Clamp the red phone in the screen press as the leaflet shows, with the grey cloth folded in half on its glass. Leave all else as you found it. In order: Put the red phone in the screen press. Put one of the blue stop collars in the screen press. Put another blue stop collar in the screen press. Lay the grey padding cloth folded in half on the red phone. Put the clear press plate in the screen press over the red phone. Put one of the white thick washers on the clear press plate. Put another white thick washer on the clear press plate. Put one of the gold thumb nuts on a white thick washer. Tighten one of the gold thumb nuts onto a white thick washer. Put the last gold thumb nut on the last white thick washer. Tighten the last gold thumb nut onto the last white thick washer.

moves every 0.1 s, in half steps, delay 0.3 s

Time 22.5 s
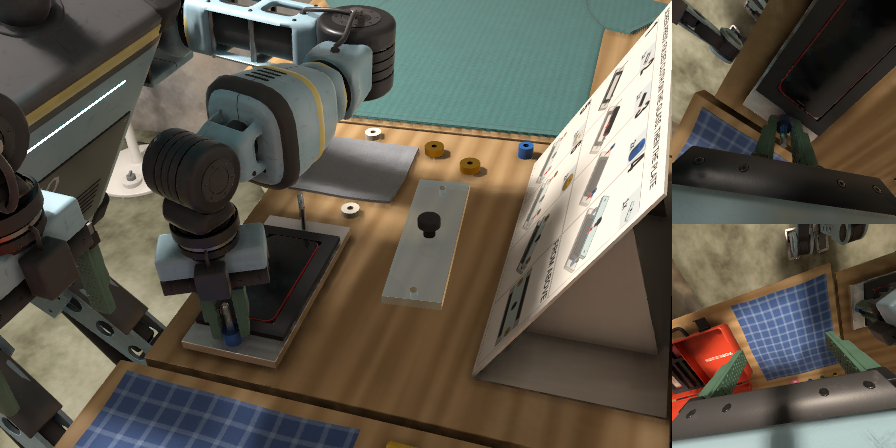C537 R431614361500600500543500590110e378583311 L458652404501600500600499509020e497601469

L500500498498500500518
hold
hold
hold
hold
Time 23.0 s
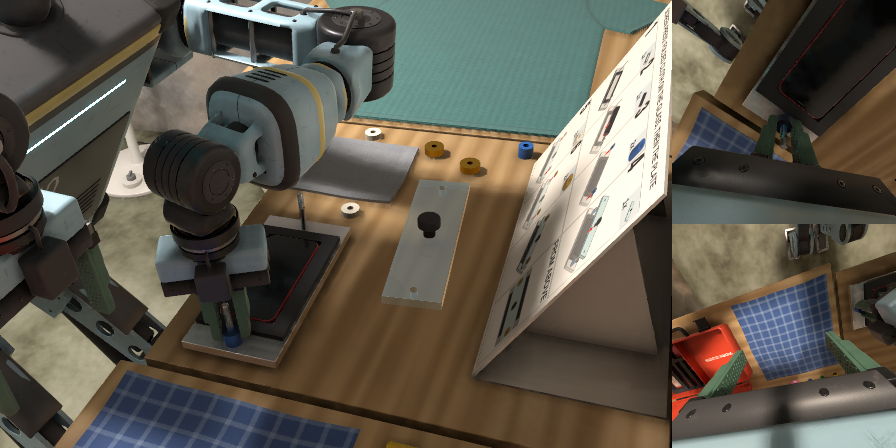C537 R431614361500600500543500590110e378583311 L458653404501600499600499509034e497601469

hold
L500478500
L500456500
L500434500
L506426504502500500504
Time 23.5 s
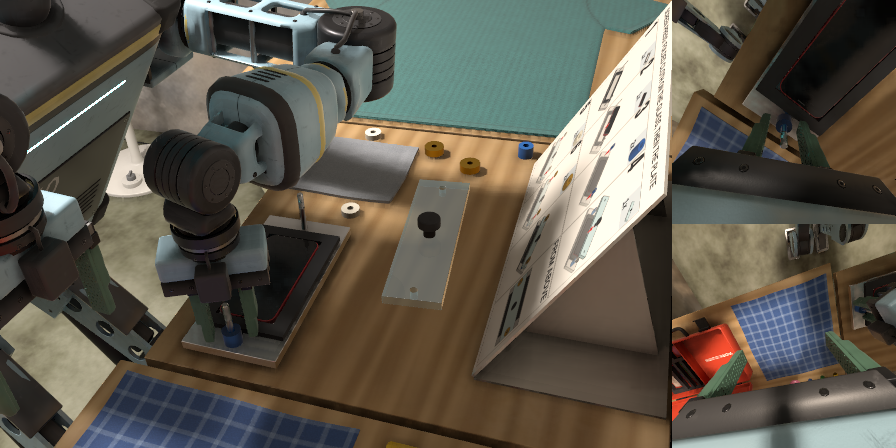C537 R431614361500600500543500590110e378583311 L458652404501600499600499509038e497601469

L524438519502492500500
L543462539500484500500
L555484555500480500500
L561498561500478500500
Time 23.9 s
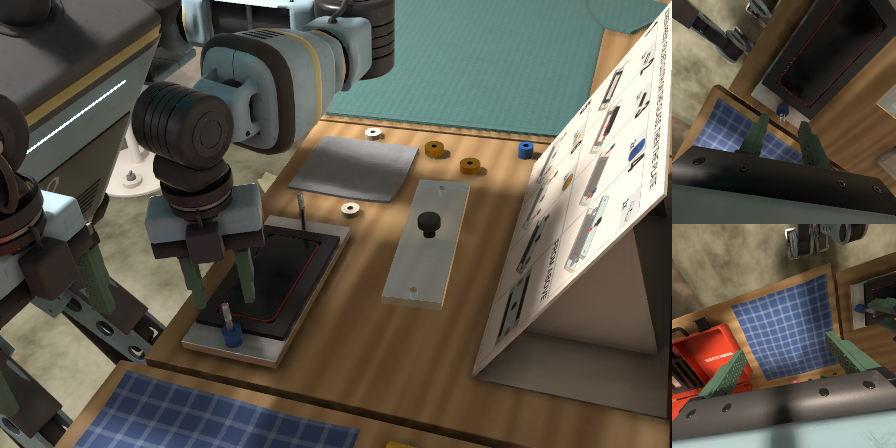C537 R431614361500600500543500590110e378583311 L460637406501600500599499511042e498593471

L565500563500476500500
L567496560500476500500e520496582
L569494558502476500500e516492582
L569494558502476500500
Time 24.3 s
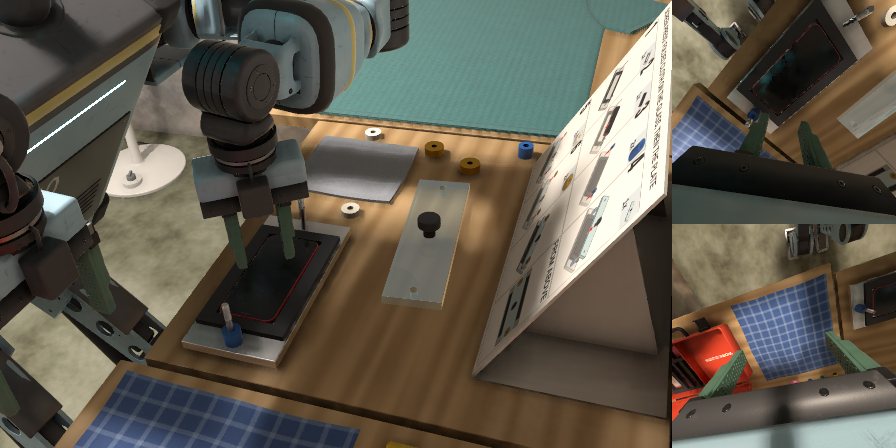C537 R431614361500600500543500590110e378583311 L471635417501600499597499525042e503593482

L567498560500476500500
L567500562500476500504
L567500560500476500500
L567500560502474500500
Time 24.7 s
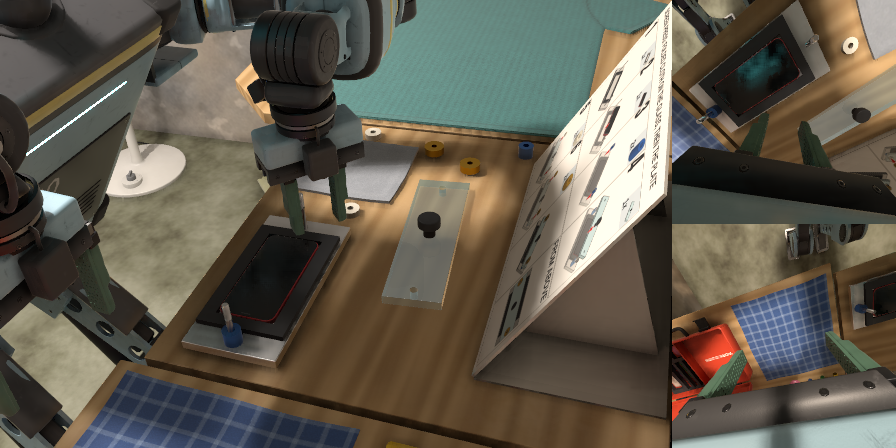C537 R431614361500600500543500590110e378584311 L486634430501600499591499542042e506592500

L567502560502474500500
L567502560500476498500
L567504560500478498500e487498560
L567506560500478500503e485496558
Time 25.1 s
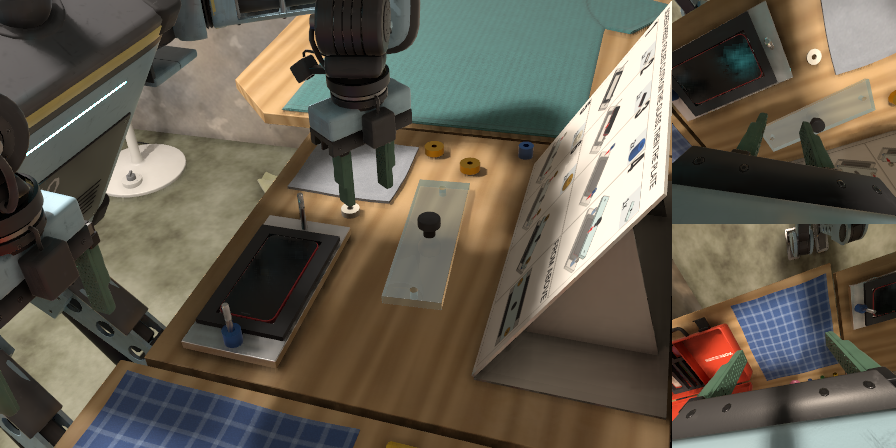C537 R431614361500600500543500590110e378584311 L500634444501600500581499559046e506593516

L569506560500478500500
L567508560500478500497
L567508560500478500500
L567508560500476500500
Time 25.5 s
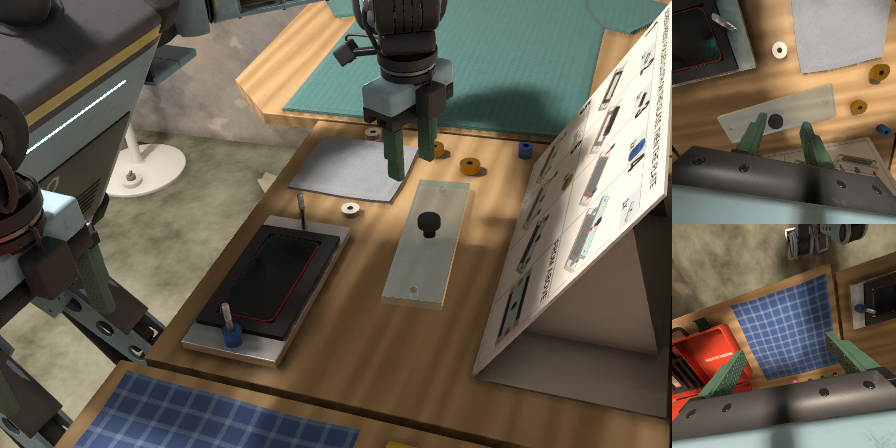C537 R431614361500600500543500590110e378583311 L515635457501600500570500572049e503593530

L567508560502476498500
L567508560502478498500
L567508560500478500500
L567508560500478500500
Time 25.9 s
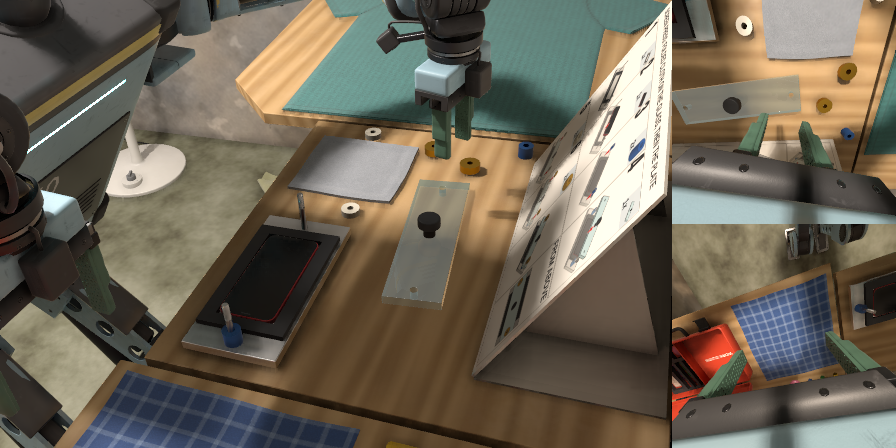C537 R431614361500600500543500590110e378583311 L531637472501600500554499584044e499595540

L567510558500478498500
L565514557500478498500
L557530549500482500500
L547546537500488500500e502506498
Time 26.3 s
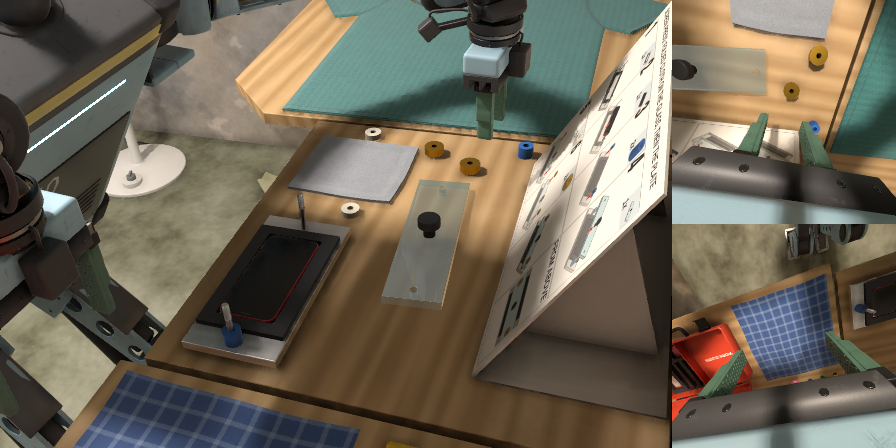C537 R431614361500600500543500590110e378583311 L544638484501600500542499591044e498595543

L533548523502492498500
L520536516502494498500
L510520508
hold
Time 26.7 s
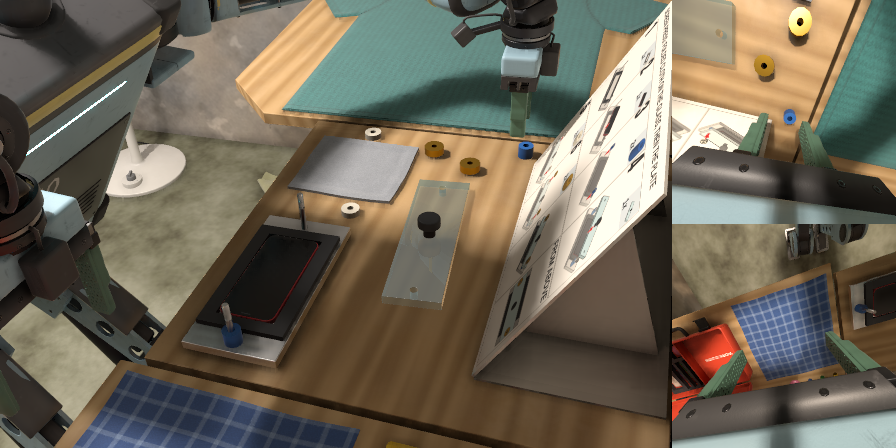C537 R431614361500600500543500590110e378584311 L555646493500600500531500595044e498597544

hold
hold
L500506500
L500514500
L500522500
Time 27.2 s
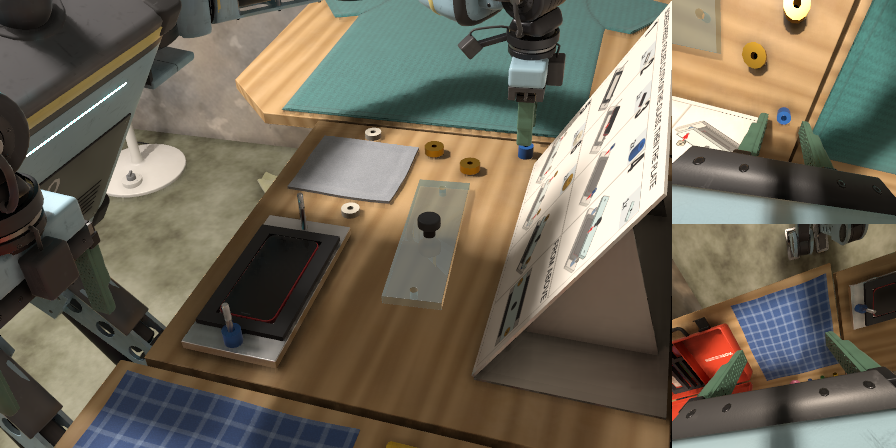C537 R431614361500600500543500590110e378584311 L557650495501600501529499596044e498598543

L500524500
L500520502
L500516502
hold
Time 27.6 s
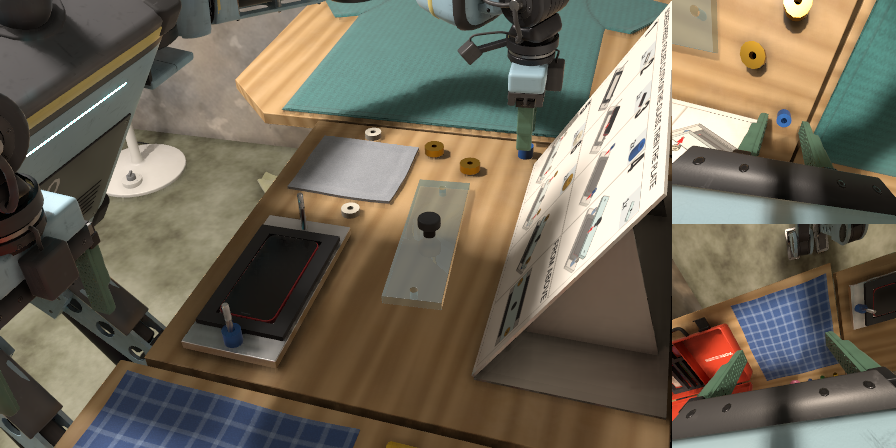C537 R431614361500600500543500590110e378584311 L557652495501600501529499596044e498599544

hold
hold
L502500500498500500495
hold
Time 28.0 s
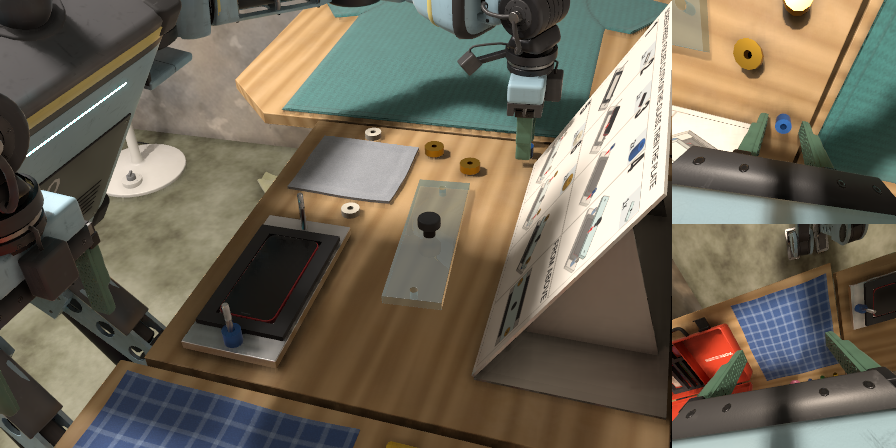C537 R431614361500600500543500590110e378584311 L557656495501600501529499596044e498601544

L500500500500500500495
hold
L500500500500500500495
L500500500
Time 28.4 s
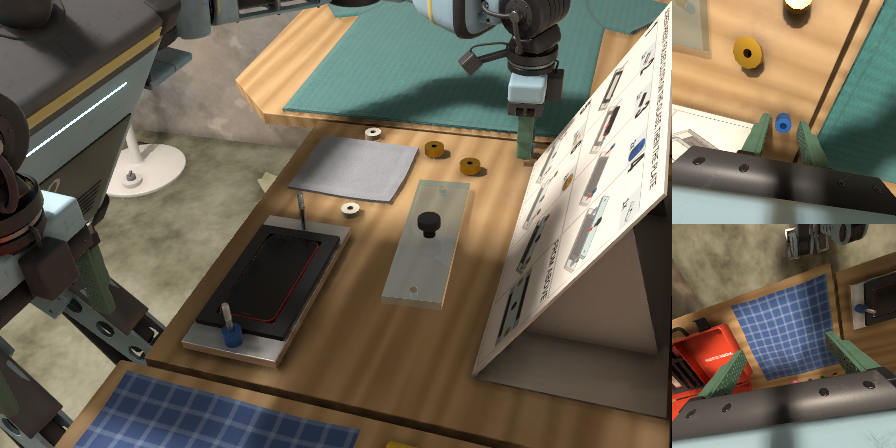C537 R431614361500600500543500590110e378584311 L557656495501600500529500596035e498601544

L500500500500500500495
hold
L500500500500500500495
hold
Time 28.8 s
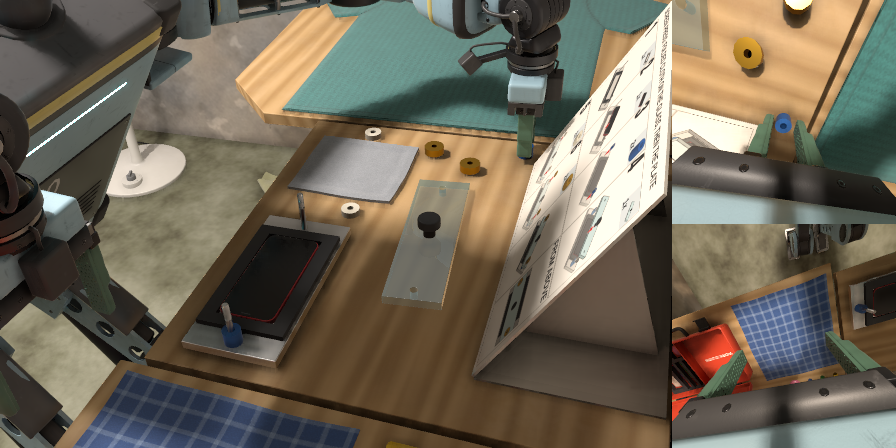C537 R431614361500600500543500590110e378584311 L557656495501600500529499596025e498601544

L500500500500500500495
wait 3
L498478500
L492454496
L480438490500504500500
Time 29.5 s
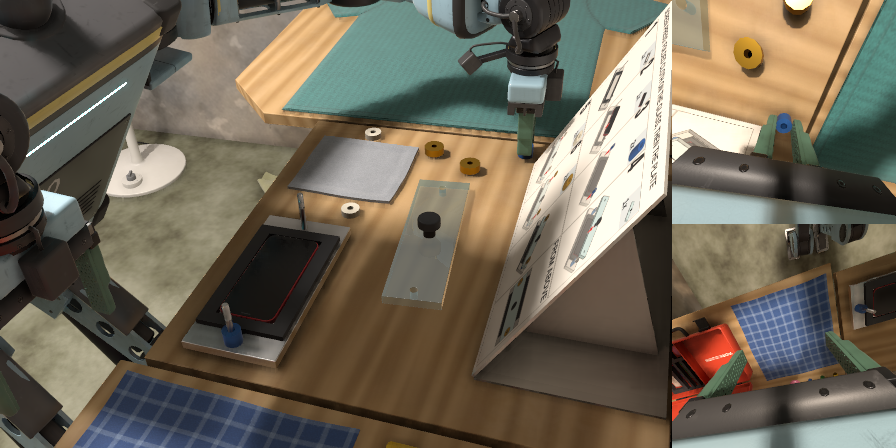C537 R431614361500600500543500590110e378584311 L557656495501600500529499596021e498601544

L466438483500510500500
L445448471500520500500
L427462464500528502500
L421472460500530502500
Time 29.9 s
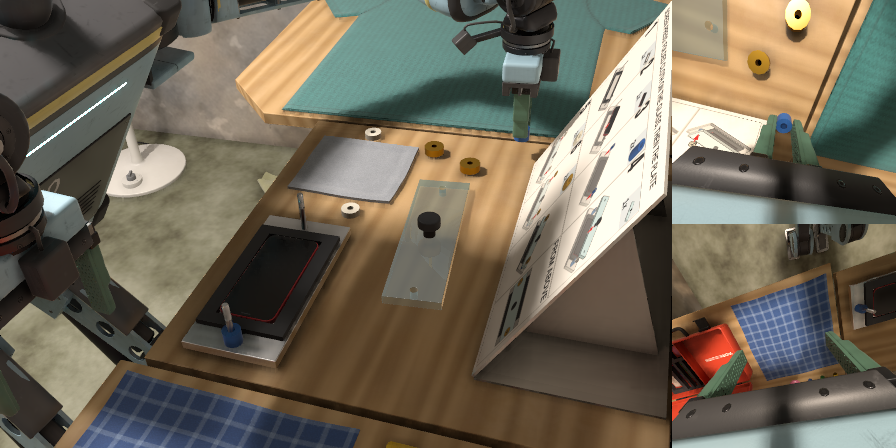C537 R431614361500600500543500590110e378584311 L554646494502600500531499595021e497598545

L419476460500530502500
L417476460500532502500
L417476460500532502500
L415484458500534500500e502488496
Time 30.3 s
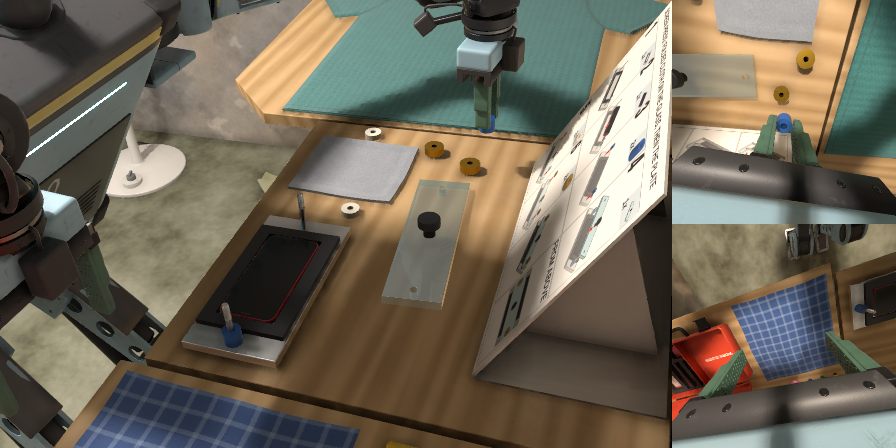C537 R431614361500600500543500590110e378584311 L539638486502600500549499587021e496595548

L411494456500536500500
L411500458500536502500
L411500460500536502500
L411500462500536502500
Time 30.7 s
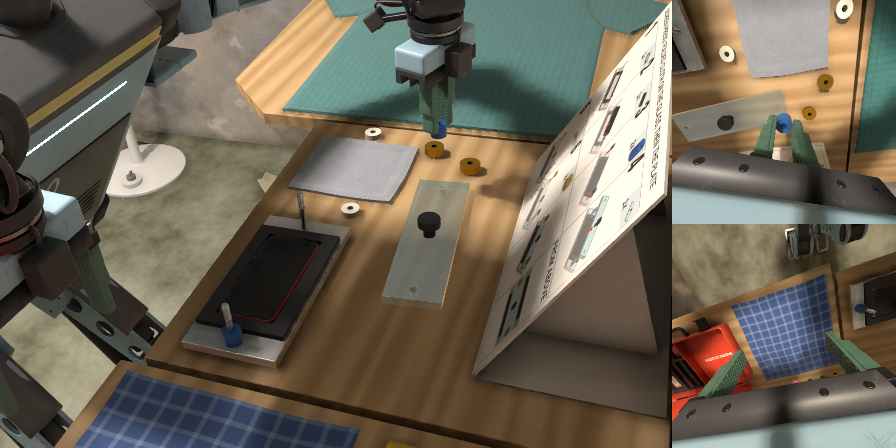C537 R431614361500600500543500590110e378584311 L521634477502600500569498572021e496594548

L411500462500536502500
L411500462500536502500
L415500460500536500500e519490452
L417504460500536500500
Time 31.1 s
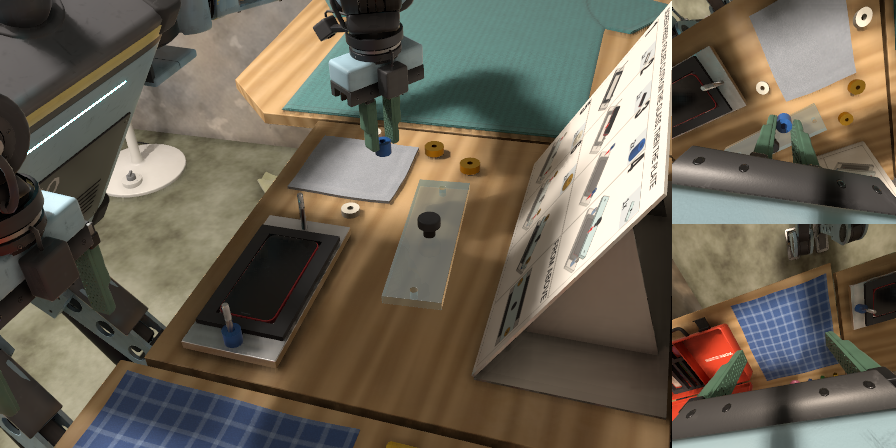C537 R431614361500600500543500590110e378583311 L502634468502600500586499551021e498593544

L419510462500532502500
L439518471500522502500
L464520479500514502500
L484512488
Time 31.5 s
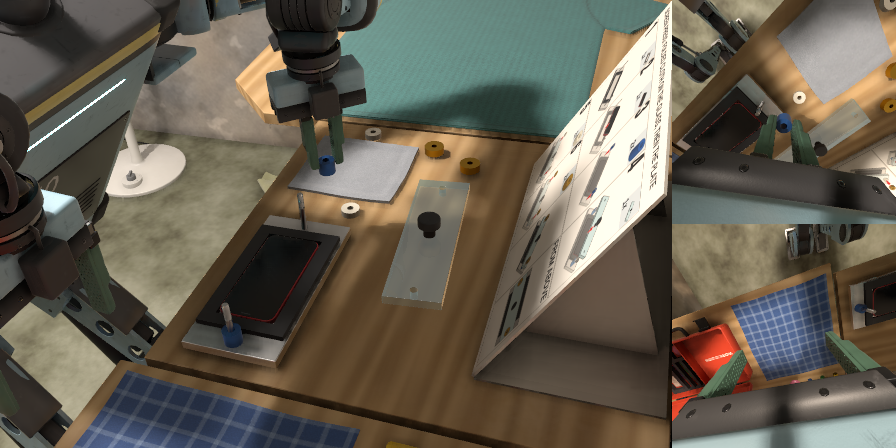C537 R431614361500600500543500590110e378583311 L483634459502600500597498526021e502592533

L494504496
hold
hold
L502502500
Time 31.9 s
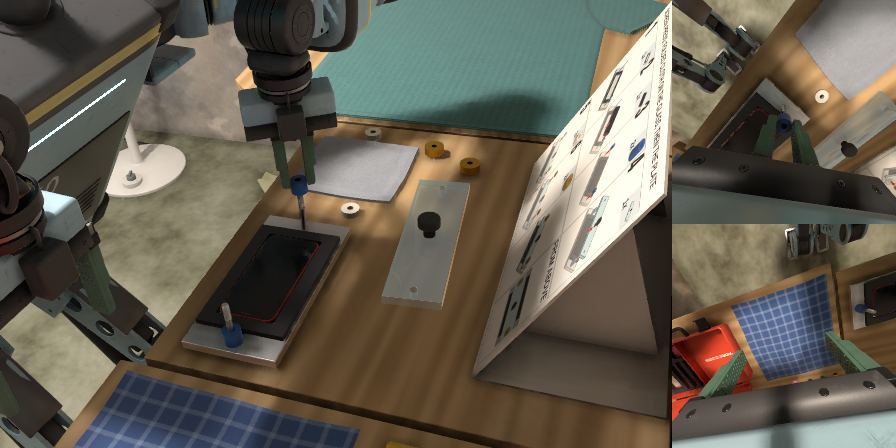C537 R431614361500600500543500590110e378583311 L476637455501600500598499518021e504594525

L502504500
L500506500
L500506500
L498506500
L498508500
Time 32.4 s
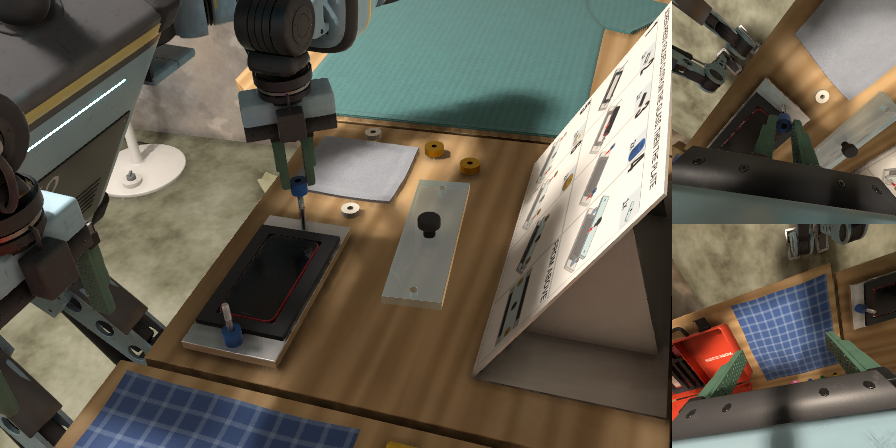C537 R431614361500600500543500590110e378583311 L476638455501600500598500518021e504595525

L500508500
L500508500
hold
hold
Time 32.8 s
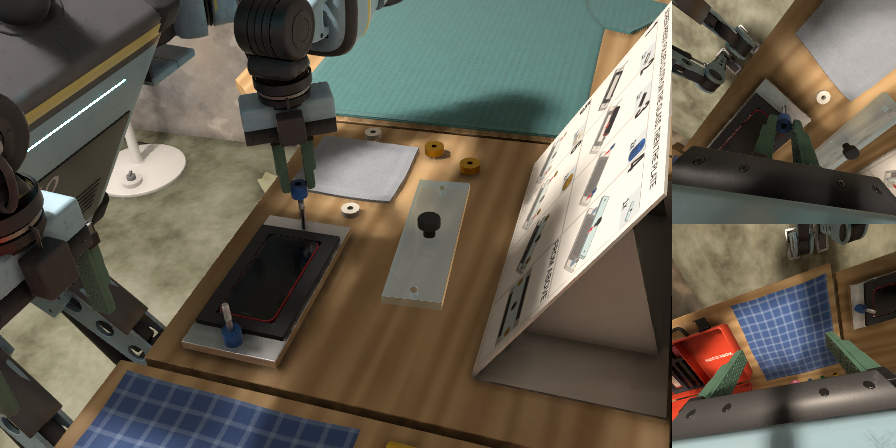C537 R431614361500600500543500590110e378583311 L476639455501600500598499518021e504595525

hold
L500504500
L500510500
L500516500
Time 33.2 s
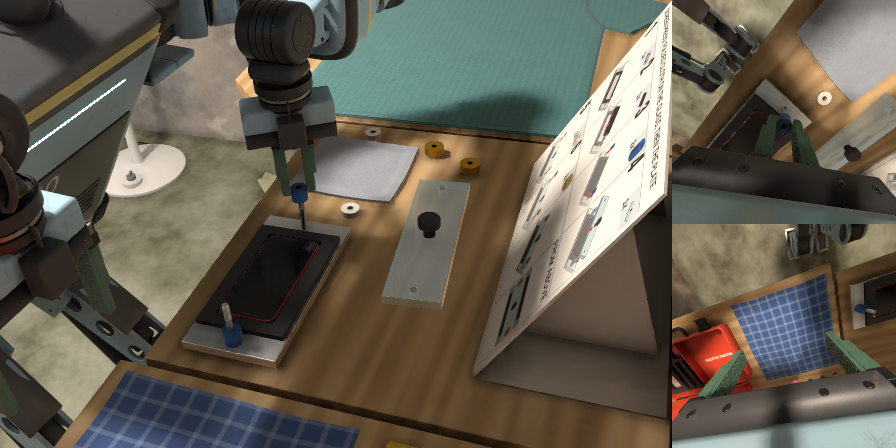C537 R431614361500600500543500590110e378583311 L476640455501600500598500518021e504596525

L498520500
L498524500
L500524500
L500524500
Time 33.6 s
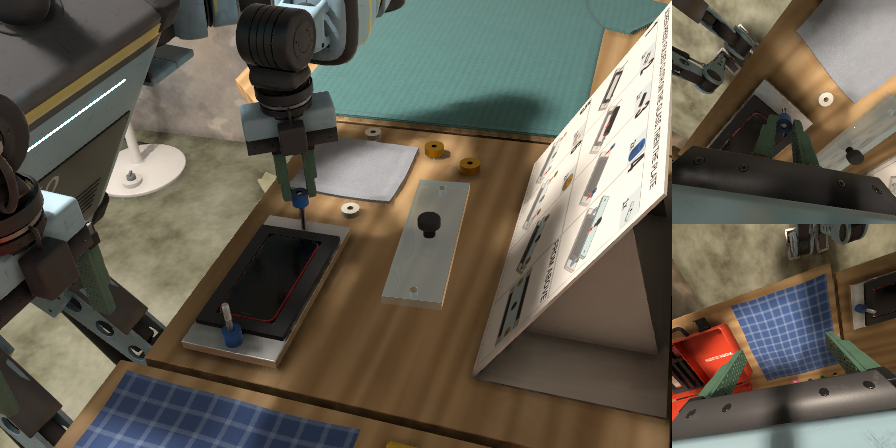C537 R431614361500600500543500590110e378583311 L476643455501600500598499518021e504597525

L500522500
L498522500
L498520500e500504502
L498516500
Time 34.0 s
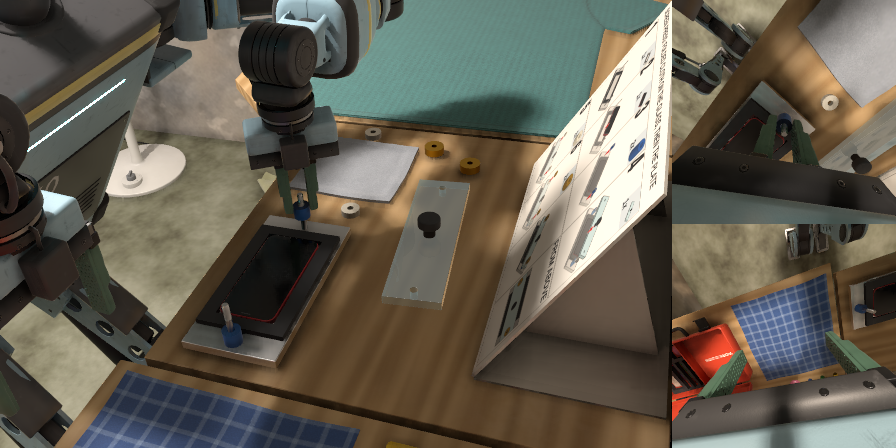C537 R431614361500600500543500590110e378583311 L476648455501600500598499518021e504601526

L498512500
hold
hold
L498502500
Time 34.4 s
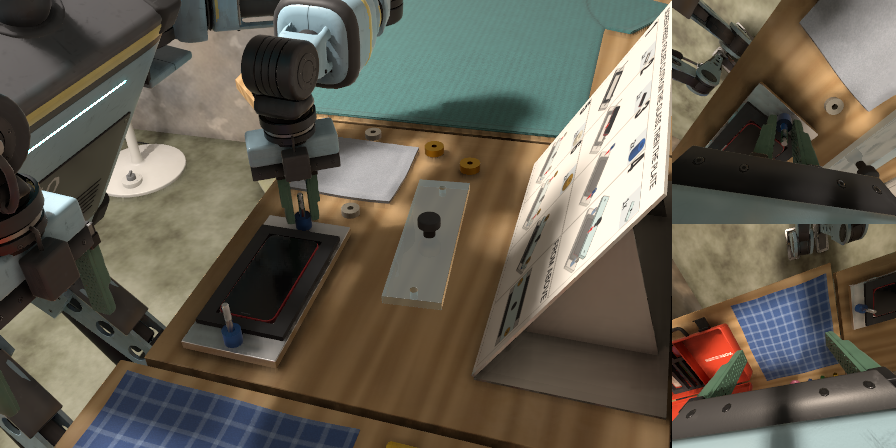C537 R431614361500600500543500590110e378583311 L476652455501600500598499518021e504602526

hold
L498500500500500500517
hold
L500500500
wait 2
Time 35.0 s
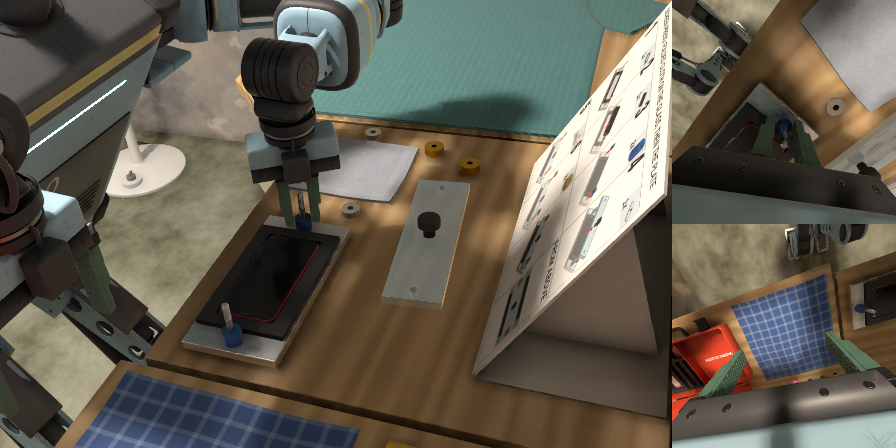C537 R431614361500600500543500590110e378583311 L476652455501600500598499518037e504602526

hold
L498480500500498500500
L498456502500496500500
L502434502500494500500
L504428506500492500500
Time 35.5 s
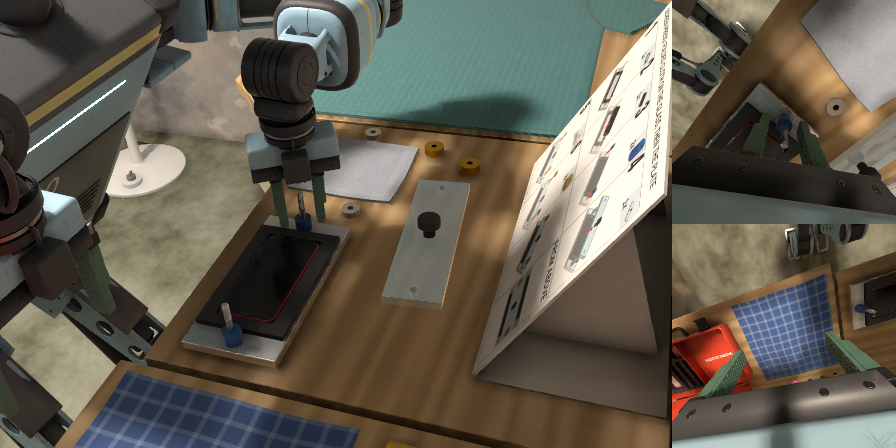C537 R431614361500600500543500590110e378583311 L476652455501600500598499518038e504602526

L508446518500482500500
L515472534500472500505
L521490544500468500500
L523498547500466500500e479494562
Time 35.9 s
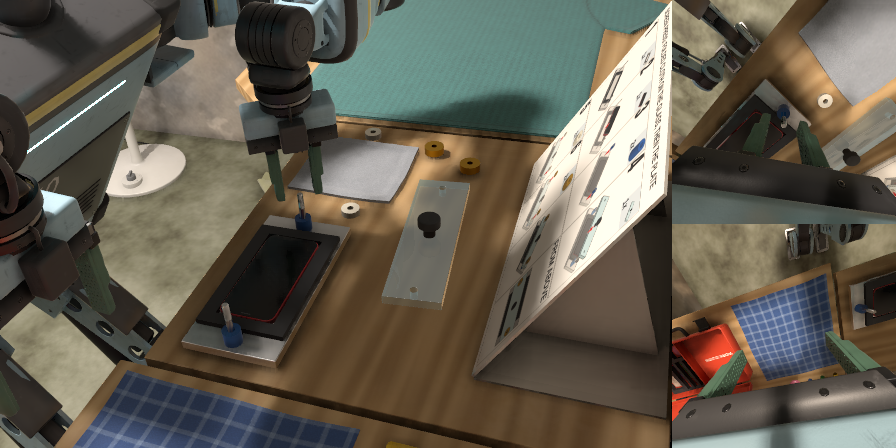C537 R431614361500600500543500590110e378583311 L476640456501600499598499522038e504596526

L523502547500464500500e475492561
L521502546500464500500
L521502548500464500500
L521506550500466500503
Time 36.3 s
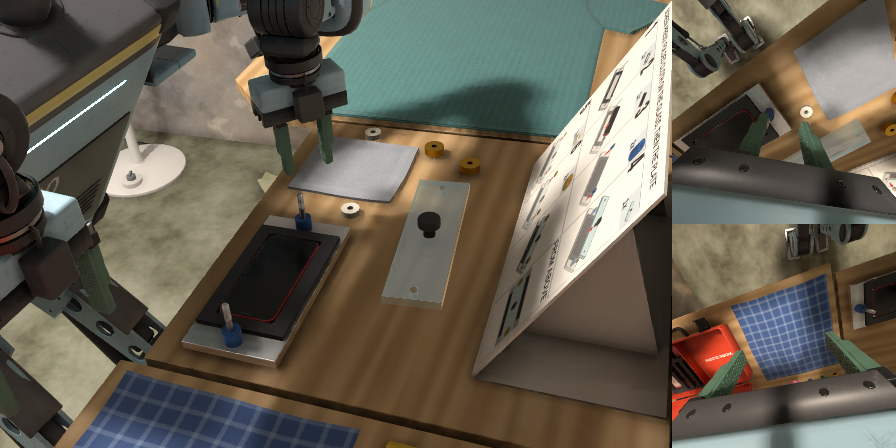C537 R431614361500600500543500590110e378583311 L480636464501600499590499544043e501594537

L521514550502466500500
L521520548502466500496
L521526548500464500500
L521530550500464500500
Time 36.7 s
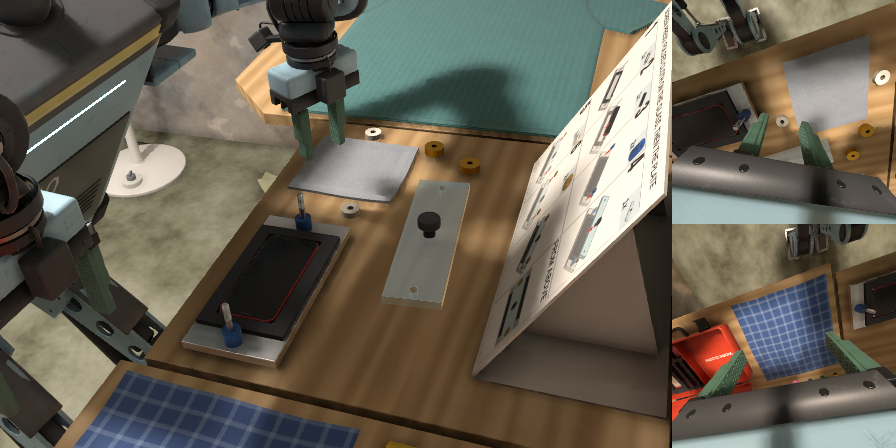C537 R431614361500600500543500590110e378583311 L485637476501600499573499568046e493594553

L521532552500466500500
L523530549500468500500
L519524540500474500500
L513516528500482500500
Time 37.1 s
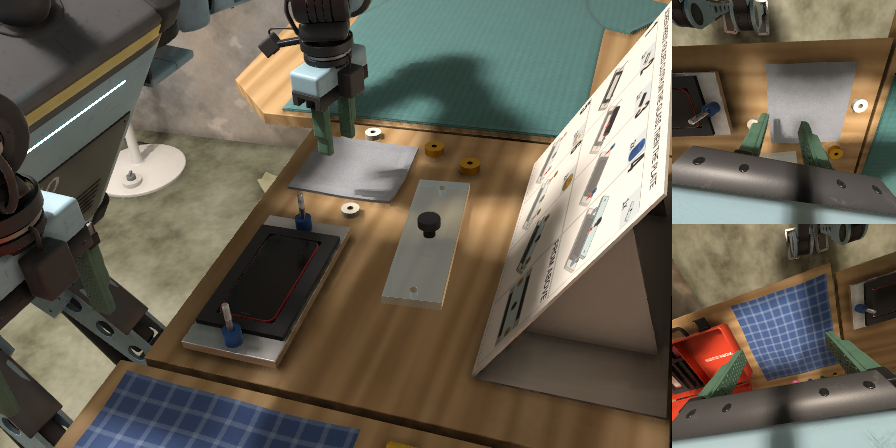C537 R431614361500600500543500590110e378583311 L489642486501600500555499584042e486596561

L506506516500490498500
hold
L500500500
hold
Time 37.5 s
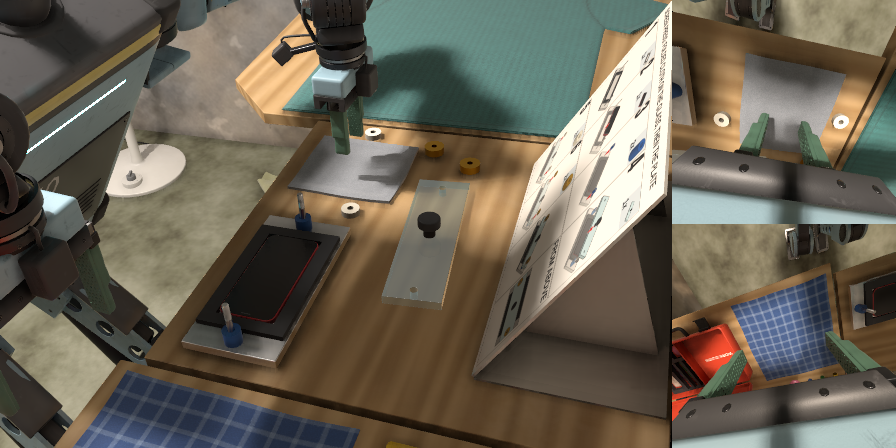C537 R431614361500600500543500590110e378583311 L492647494501600500538500593042e478597569

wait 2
L500504498
L500510498
L500518498
L500522500
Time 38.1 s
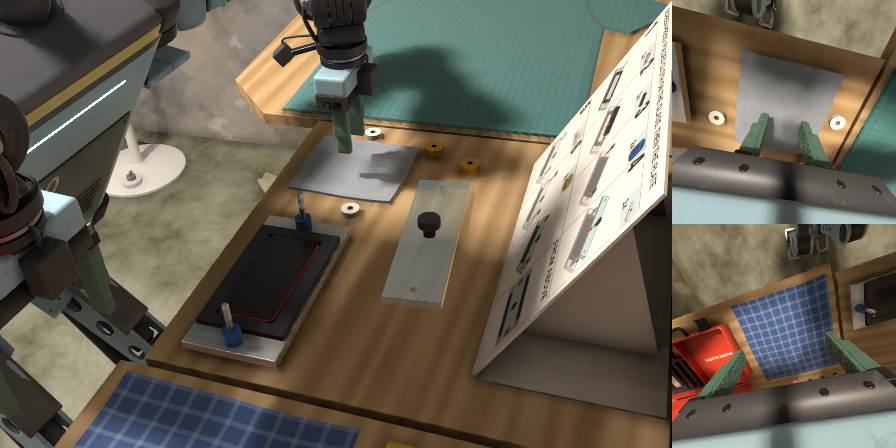C537 R431614361500600500543500590110e378583311 L493648495502600500536499593042e478596570

L500522498
L502522498
L500522498
L500522500
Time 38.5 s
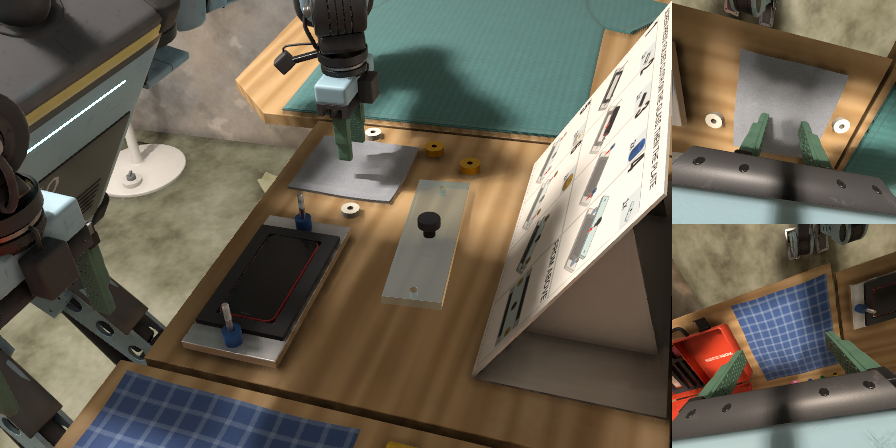C537 R431614361500600500543500590110e378583311 L493651495501600500536499593042e478597570

L500518500
L500512500
L502506500
hold
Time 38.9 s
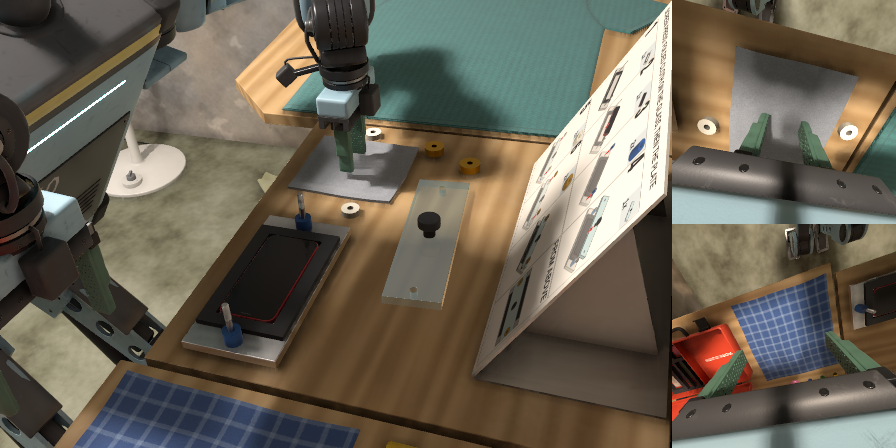C537 R431614361500600500543500590110e378583311 L493656495502600500536499593042e478599569

L500500500
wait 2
L500502500
L500504500
L502504498
L502504498
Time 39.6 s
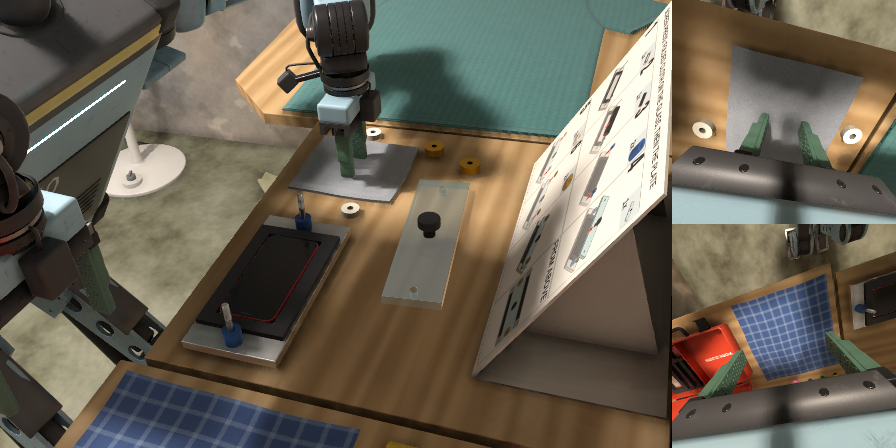C537 R431614361500600500543500590110e378583311 L493658494502600500536499593042e478599569

hold
hold
L500502500500500502494
hold
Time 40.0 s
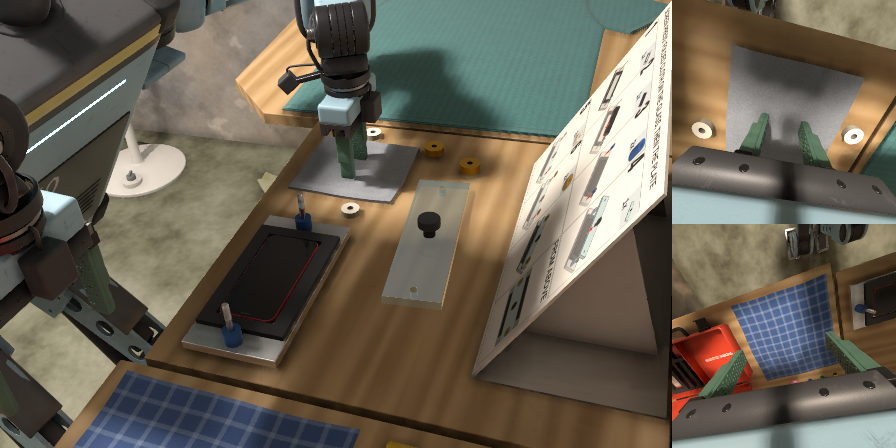C537 R431614361500600500543500590110e378583311 L493658494502600500536499593042e478599569

L500504500500500500500
hold
L500502500
L500502500500500500494
hold
